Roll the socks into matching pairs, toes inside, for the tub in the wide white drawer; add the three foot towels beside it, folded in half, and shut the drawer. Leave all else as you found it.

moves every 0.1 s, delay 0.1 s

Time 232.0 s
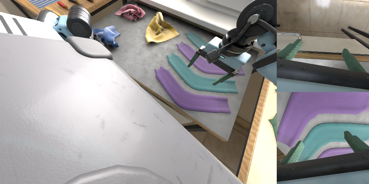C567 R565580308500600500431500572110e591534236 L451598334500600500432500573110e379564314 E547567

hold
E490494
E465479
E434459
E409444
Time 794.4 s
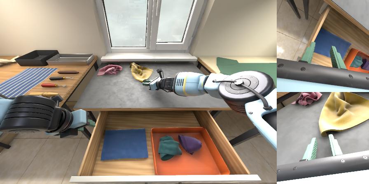C543 R510603391435543563570500572032e572540295 L443592299510593534595480526041e366527257 E500543

R497503503
R496501504499500499500
R496501504e492505502
R495500504e496506500
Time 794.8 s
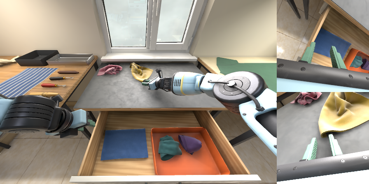C543 R509604393436544562570500572032e568541296 L444592299510593534595480526041e366527257 E500543

R496501503500500500500
R496499504
R496500504
R495499503
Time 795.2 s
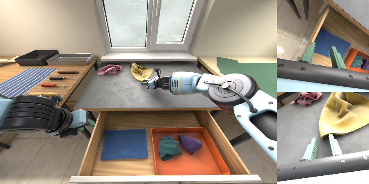C543 R507604394436544562570500572032e565542296 L444591299510593534595480526041e366527257 E500543

R495498502
R495498502e497503500
R495499502e497505500
R495499502e496504500
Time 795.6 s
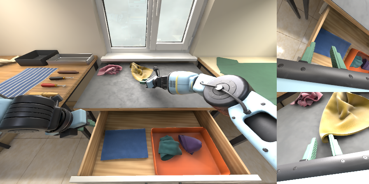C543 R504603395436544562570500572032e562544296 L444591299510593534595480526041e366527257 E500543

R494498502e495503500
R495499502
R497500501
R499500500
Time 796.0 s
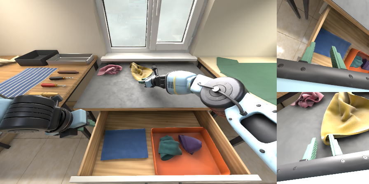C543 R502602396436544562570500572032e560545296 L444591299510593534595480526041e366527257 E500543

hold
hold
R499500502500500500494
R499500504
R498501504500500500494
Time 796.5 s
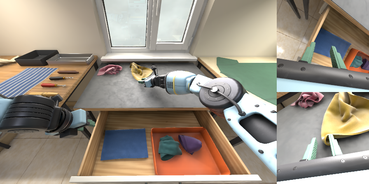C543 R502602397436544562570500572026e558546296 L443591299510593534595480526041e366527257 E500543

R500500504500500500500
R500500503500500500493
R501500502e499506500
R500500501500500500497e502505499
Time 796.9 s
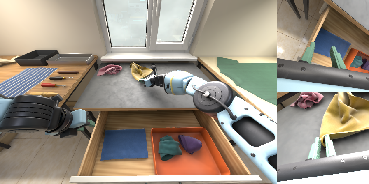C543 R502602398436544562570500572013e556548295 L443591299510593534595480526041e366527257 E500543

hold
hold
R500500500500500500496
hold
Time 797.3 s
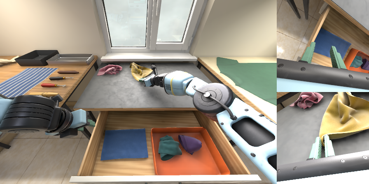C543 R502602399436544562570500572004e557550295 L444592299510593534595480526041e366527257 E500543

R501500500500500500497
hold
hold
hold
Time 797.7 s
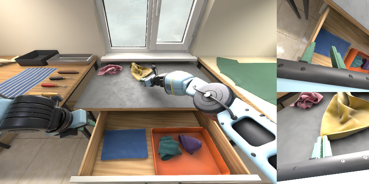C543 R502602399436544562570500572002e557549295 L444592299510593534595480526041e366527257 E500543

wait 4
R500497499499500501500 L500500502501501500500
R501492497 L500499504502502500500
R502489496499501502500 L500498505503502499500
R502488495499501502500 L500498506504503499500
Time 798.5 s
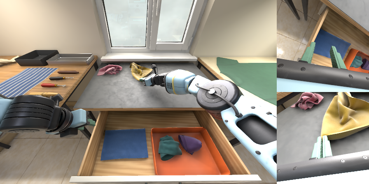C543 R502600398435544562570501572002e559547296 L444591300511593536595480524041e366527257 E500543

R501488495499501502500 L500498508505505499500
R502487495499501502500 L500497509505505499500
R502487495500501502500 L501497509505505498500
R502486495500502502500 L501497509505505498503
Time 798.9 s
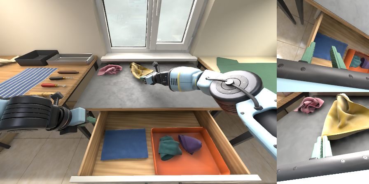C543 R503595396435543563571504570002e565540296 L444590304515590542596477516041e365529255 E500543

R502485494499502502500 L500498509505505499500
R502484494499502502500 L500497509506505499500
R501484494500502502500 L501497508505505498500
R502484493500502501500 L501497508505505498500
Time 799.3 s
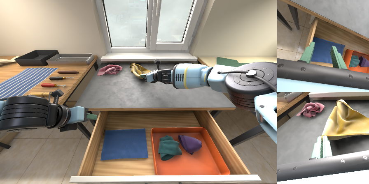C543 R504587393436541565573507568002e573533295 L444589308521585548596473505044e363530252 E500543

R502484493500502501500 L501497508506505498500
R501483493500502501500 L501497507506505499500
R501483492 L501497507505505499500
R502482492500502500500 L501498507505505498503
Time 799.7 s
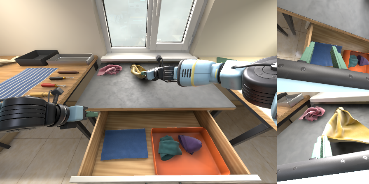C543 R504581390437540567575507566002e578530294 L444588311526581552596472497044e361531250 E500543

R501481492500502499500 L501498506505505498500
R501482492500502498500 L501497505505505499500
R501482492 L501497505505505499500
R502481491501501498500 L501497505506505498500
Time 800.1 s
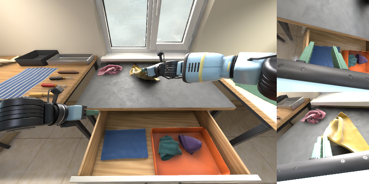C543 R505573386440541568577506564002e582523292 L445586314532577556595470487047e360533248 E500543

R502481491501501497500 L501497505506505498500
R501480491500501497500 L502497504505505498500
R502480491500501497500 L501497503505505499500
R502480491500501497500 L501497503505505499503
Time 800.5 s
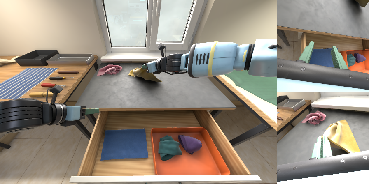C543 R506564382442543570578502563002e585515289 L445585316538571560592469477047e359534245 E500543

R502480491500500496500 L502497502505505498500
R501480491500500495500 L501497502505505498500
R500480490501500495500 L500497501506505498500
R501480490501499495500 L501497500506505499500
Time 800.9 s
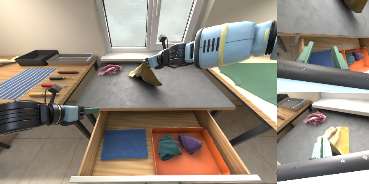C543 R507555378445546570578497563002e583503285 L446584317544565562590470468050e358535243 E500543

R501480489500499495500 L502497500505505499500
R502481489500499495500 L501497500505505498500
R501490492
R500497498
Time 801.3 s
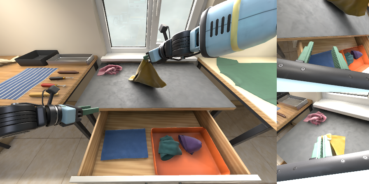C543 R507547374447549570576491564002e576489278 L446583317550559563586471459050e357537240 E500543

R500501501500500499500
R500499501
R498496498501500499500e522514505 L500499500501502500500
R500494493500499497500e541527509 L501499500502503500500
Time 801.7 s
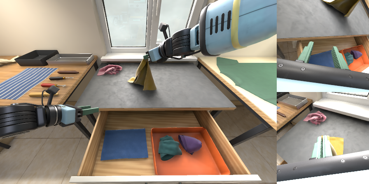C543 R507546374448549570576490564002e577488277 L446582317551559563586471458050e357537239 E500543

R503493489499498496500e539524506 L502499500503502499500
R503490488499497495500e524512500 L501498500503502499500
R499488486499496495500e514504497 L500497499504504499500
R498486484499496494500e513502496 L501497500505505498500
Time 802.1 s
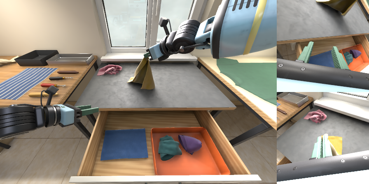C543 R507543369449553568574487566002e587494278 L446581317554556564584472454050e356537238 E500543

R500484483500496493500e513502496 L502497500505505498500
R501485483500496493500e512502496 L502497500505505499500
R500485484500495493500e510503497 L502498499505505499500
R500485484500495493500e508503498 L502498499506505498503
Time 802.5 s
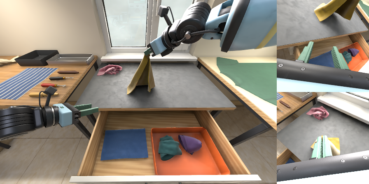C543 R507535361450559564567479571002e594495276 L447580317560549563579475444050e355538236 E500543

R500486483500495493500e508503498 L502497500506505498500
R500485484500495493500e507504499 L502497500505505498500
R500486485499495493500e505504500 L502497499505505499500
R500487484499495493500e504504500 L502497499505505499500
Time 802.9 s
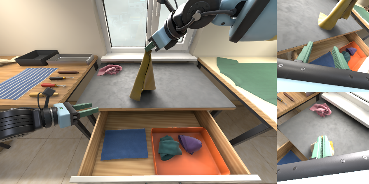C543 R508529354452565560559473576002e597497276 L448579316566542562574478436053e355538234 E500543

R500488483499494493500e504504500 L503497499505505498500
R500491483499494493500e503504501 L503497499505505498500
R500495482498493493500e503506502 L502497499505506499500
R500499480498493492500e503508503 L502497499505506499500
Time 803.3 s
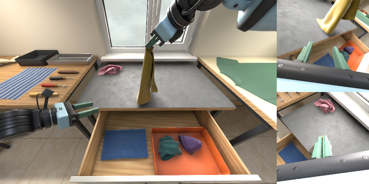C543 R508525347454570555550469581002e598498276 L449578316571536560569481430053e355538234 E500543

R501500479498493492500e502508504 L503497499506505498500
R500500480498492492500e501507504 L503498498506505498500
R500501481497492493500e500507504 L502498498505505499500
R500501481497492493500e500506503 L502497499505505499500
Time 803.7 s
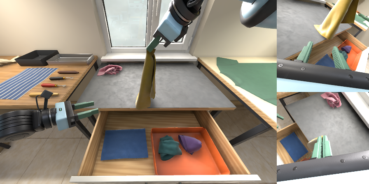C543 R508525338457576548537466587002e599502278 L451577315577530557562486423053e355535235 E500543

R501500482498492493500e499503502 L503497498505505499500e501498503
R500500482498492493500e497504504 L503497498505505498500
R500500483498493493500e496505505 L503498497505505498500
R500501484498493493500 L503498497505505499500
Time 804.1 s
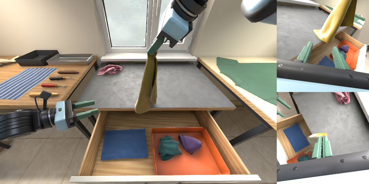C543 R508525329461583540521466592002e598504279 L452575315582523552555492417053e356533237 E500543

R501501485498493494500 L503498498505505499500
R501499485498493494500 L503497498505505498500e500502503
R501499486498493494500 L503498497505505498500
R500500487498493495500e498498500 L503498498504504499500e500505501
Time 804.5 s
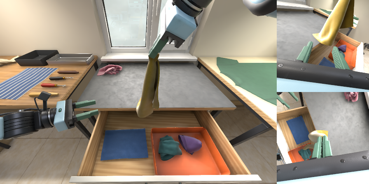C543 R509525323464587534510467594002e597503279 L453574314586518548550496413053e356533238 E500543

R500500488498494495500e498497500 L502498499503503499500
R501501490499495496500e498496499 L501499499502502499500
R500500494499496498500 L501499499
hold
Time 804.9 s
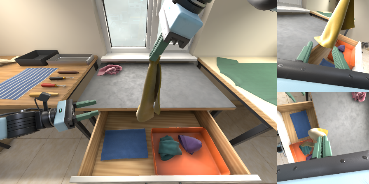C543 R509525318467590530500469595002e596502279 L454574313588515545546499411053e356534238 E500543

hold
hold
hold
hold
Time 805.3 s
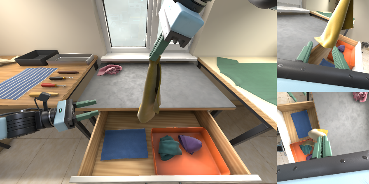C543 R509525318467590529499469595002e596502279 L454573313588515545546500411053e356534238 E500543

hold
hold
hold
hold
